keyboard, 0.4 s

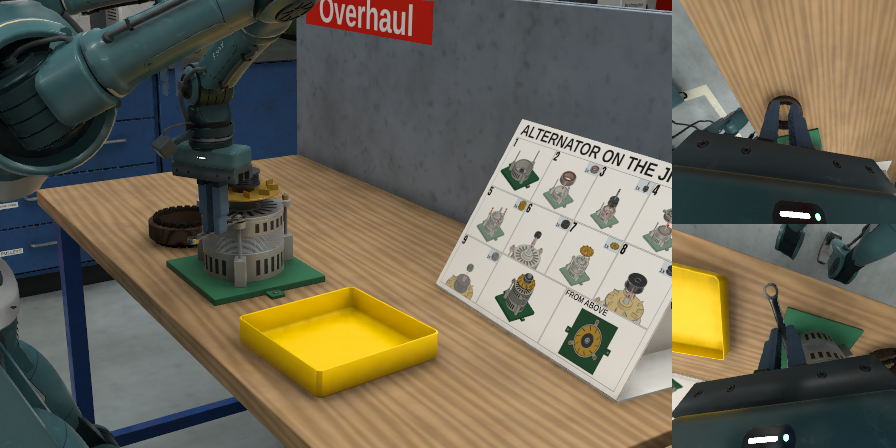R -177 412 1253, 1 100 0, -88 1 47, 9. L -315 290 1719, -1 100 -1, 100 1 3, 14. Base. Camera 547, 0 31 95, 100 -1 0

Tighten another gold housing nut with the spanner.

R> a6 w4 e6 x9
